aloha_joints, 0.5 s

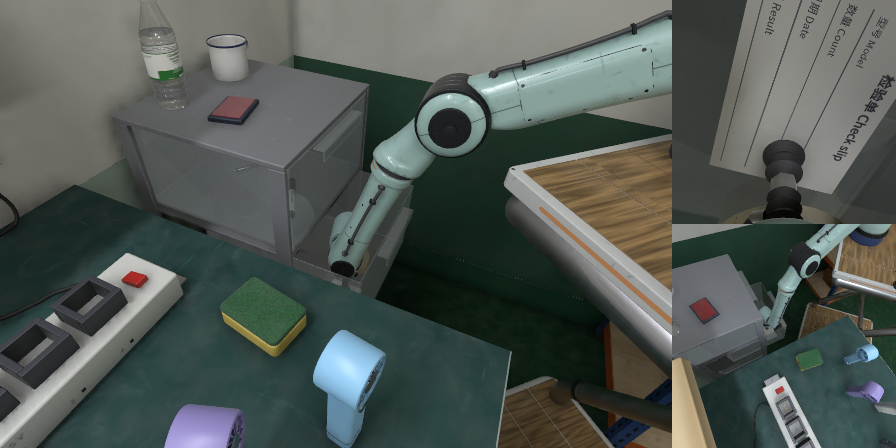R joints -51 110 4 52 -12 18 73, 631 331 445, 0 1 -100, 21 98 1, 40. Camera 39 593 1248, 70 -27 -67, -34 -94 3
[-0.897, 1.921, 0.068, 0.911, -0.207, 0.307, 1.282, 1.00]

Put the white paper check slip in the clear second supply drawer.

[-0.907, 1.822, 0.047, 1.054, -0.171, 0.262, 1.273, 1.00]
